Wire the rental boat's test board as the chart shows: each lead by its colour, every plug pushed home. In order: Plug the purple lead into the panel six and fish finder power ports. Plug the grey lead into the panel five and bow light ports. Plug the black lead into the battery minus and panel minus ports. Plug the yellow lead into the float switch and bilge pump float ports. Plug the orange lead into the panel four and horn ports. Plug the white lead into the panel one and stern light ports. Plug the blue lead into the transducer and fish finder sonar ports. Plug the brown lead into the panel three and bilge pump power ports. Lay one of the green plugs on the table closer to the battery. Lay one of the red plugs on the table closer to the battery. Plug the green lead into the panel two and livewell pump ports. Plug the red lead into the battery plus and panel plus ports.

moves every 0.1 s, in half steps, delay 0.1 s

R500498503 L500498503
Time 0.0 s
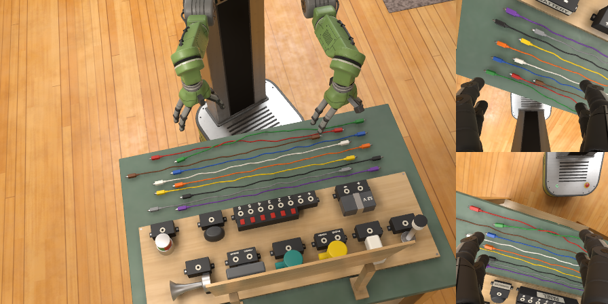C560 R451830469500600500586500550126t518426647i518574647m482574647r482426647e455792542 L558830461500600500414500450126t518574647i518426647m482426647r482574647e548783536

hold
Re500510494 Le501498498
hold
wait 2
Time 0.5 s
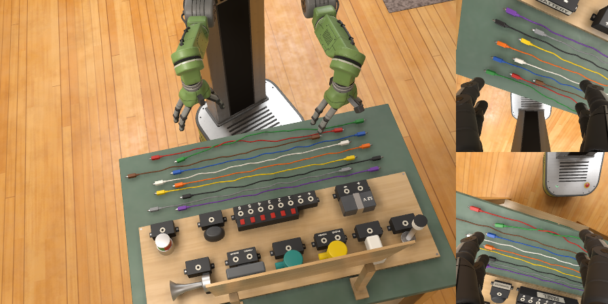C560 R451830469500600500587500550126t518426647i518574647m482574647r482426647e455794542 L558830461500600500414500450126t518574647i518426647m482426647r482574647e548783536

hold
B501499497
B506497487
B512492470
B519487454
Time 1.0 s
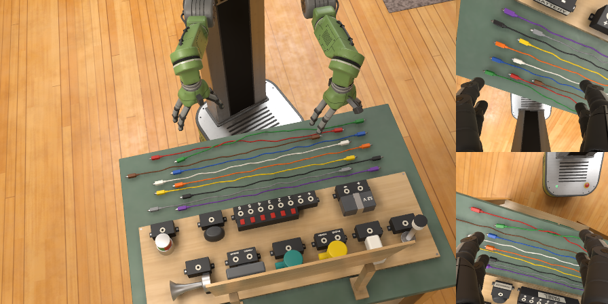C560 R450829469500600500587500549126t518426647i518574647m482574647r482426647e455793541 L557829459500600500413500451126t518574647i518426647m482426647r482574647e547783534

B524484442
B527482435
B527482434
B525483438
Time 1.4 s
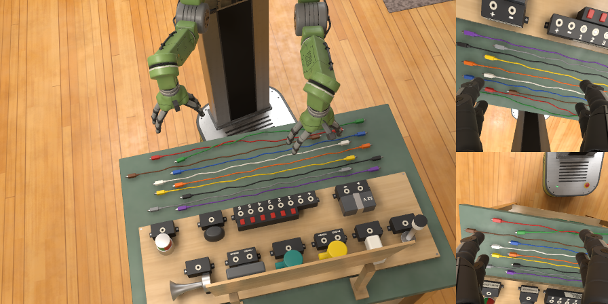C560 R432830465500600500594500534126t518426647i518574647m482574647r482426647e448793535 L535830438500600500406500466126t518574647i518426647m482426647r482574647e538783513

B521486447
B515489462
B508494479
hold
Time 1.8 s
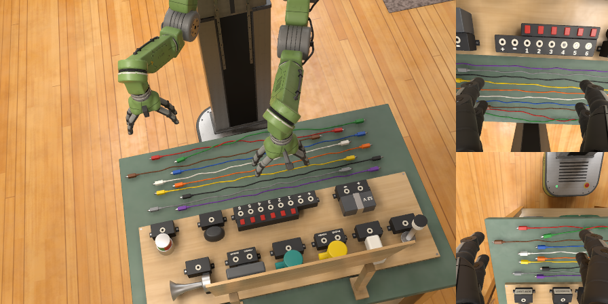C560 R413830464501600500598499519126t518426647i518574647m482574647r482426647e441793531 L511830420500600500402500481126t518574647i518426647m482426647r482574647e526783495

hold
hold
hold
hold
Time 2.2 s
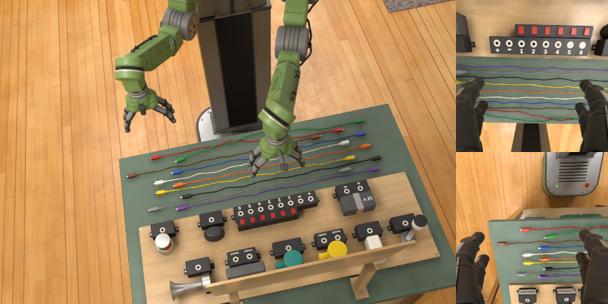C560 R412829465500600500598500518126t518426647i518574647m482574647r482426647e440793531 L510829420500600500402500482126t518574647i518426647m482426647r482574647e525783494

hold
hold
hold
hold
